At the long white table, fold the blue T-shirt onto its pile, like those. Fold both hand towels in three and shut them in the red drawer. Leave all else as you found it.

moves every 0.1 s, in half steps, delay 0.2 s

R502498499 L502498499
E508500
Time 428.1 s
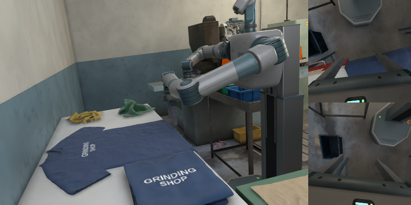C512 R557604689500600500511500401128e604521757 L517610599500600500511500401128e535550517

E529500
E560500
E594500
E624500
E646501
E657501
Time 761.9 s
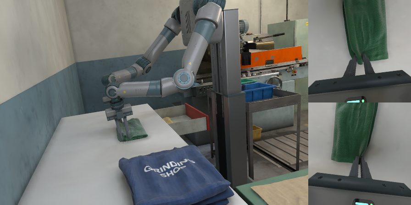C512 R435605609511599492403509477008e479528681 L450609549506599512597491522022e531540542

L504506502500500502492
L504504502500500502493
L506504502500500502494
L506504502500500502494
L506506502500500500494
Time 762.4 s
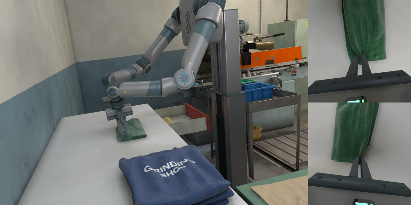C512 R435605609511599492403509477008e479528681 L451609549506599512597491522012e532540542

hold
hold
L504504502
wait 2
L504492502
L508488504
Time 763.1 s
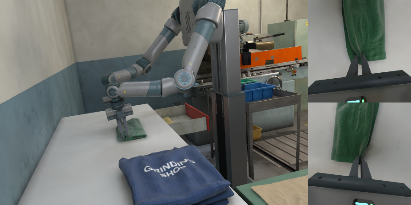C512 R435605609511599492403509477008e479528682 L451609549506599512597491522012e532540542

L508484504500500498500
L506486504500500498514
L502488504500500496500
L496492502500500496515
L490494500500500496500
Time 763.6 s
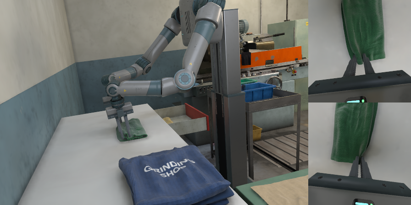C512 R435605609511599492403509477008e479528682 L451607549507599512597490522025e532541542

L484496499500500496510
L478496499
L476496499502500496500
L480496501
hold
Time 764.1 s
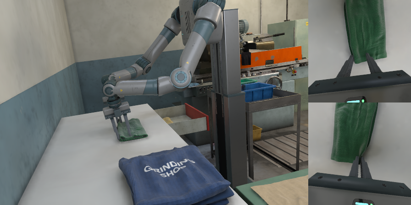C512 R435605609511599492403509477008e479528682 L448606549510599513597487522049e526538543

hold
hold
hold
L502502500498500500500
L500508500494502500500
L500516500492502498500
